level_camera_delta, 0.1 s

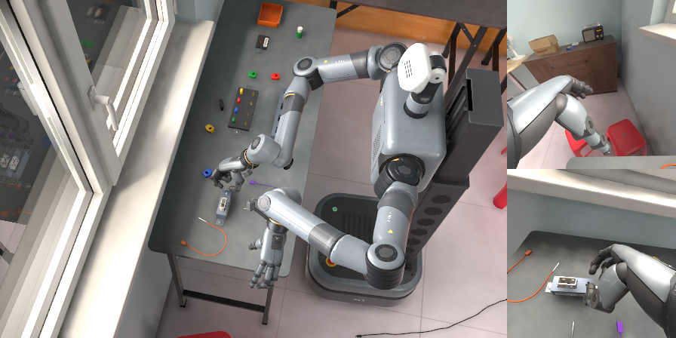R -34 1713 889, -8 91 -41, -86 14 49, 8, tips 17 29 107, 25 64 109, 6 44 75, -13 40 67. L 53 1623 597, -40 91 -12, -11 8 99, 96, tips 17 13 122, 29 -106 123, 6 -107 125, -18 -107 121. Base. Camera 1776, 3 87 49, 100 -3 0

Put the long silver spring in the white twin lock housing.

R498516496500500500501t500500500i500500500m500500500r500500500 L500500500 B500500500
